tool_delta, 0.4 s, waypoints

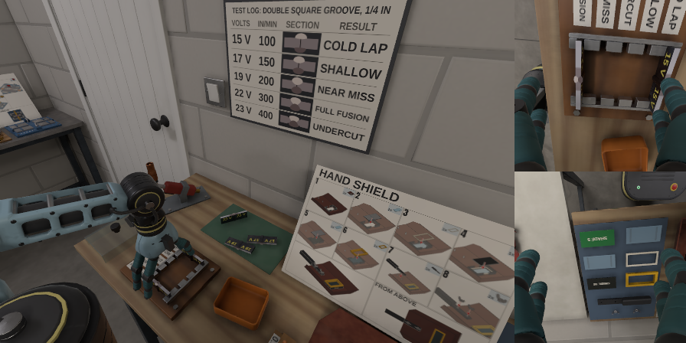R 440 294 -166, 0 100 0, -77 0 64, 112, tips 19 -66 131, 19 66 131, -19 66 131, -19 -66 131. L -219 510 368, 0 100 0, 52 0 85, 112, tips 19 66 131, 19 -66 132, -19 -66 132, -19 65 132. Base. Head 40 33. Camera 1410, 0 55 84, 100 0 0

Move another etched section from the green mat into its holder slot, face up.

R500500500 L489519500500500496477t500485500i500514500m500514500r500486500
